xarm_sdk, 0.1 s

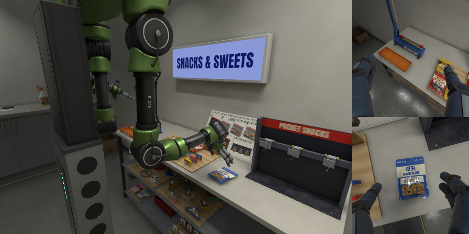R 512 -238 121, 46 -10 -88, -18 -98 1, 112, tips 0 -65 146, 12 64 147, -12 64 147. L 340 499 390, 71 41 -57, 50 -87 0, 126, tips 0 75 145, 12 -74 147, -12 -74 147. Base. Camera -250 -698 591, 66 71 -26, 73 -68 -1
right.set_servo_cartesian([511.6, -238.2, 121.4, 179.2, -28.2, -10.2])
right.set_gripper_position(753)
right.move_thumb(0.0, -65.2, 145.6)
right.move_index(11.5, 63.7, 146.7)
right.move_middle(-11.5, 63.5, 146.9)
left.set_servo_cartesian([340.1, 499.4, 389.8, -179.9, -54.9, 29.9])
left.set_gripper_position(850)
left.move_thumb(0.0, 75.2, 145.4)
left.move_index(11.5, -74.1, 146.5)
left.move_middle(-11.5, -74.1, 146.5)
base.move(0.0, 0.0, 0.0)

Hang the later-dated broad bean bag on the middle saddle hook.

right.set_servo_cartesian([522.9, -242.3, 114.9, 179.2, -16.5, -9.7])
right.set_gripper_position(752)
right.move_thumb(0.0, -64.4, 145.3)
right.move_index(11.5, 63.5, 146.7)
right.move_middle(-11.5, 63.6, 146.8)
left.set_servo_cartesian([340.3, 499.4, 389.8, -179.8, -54.9, 29.8])
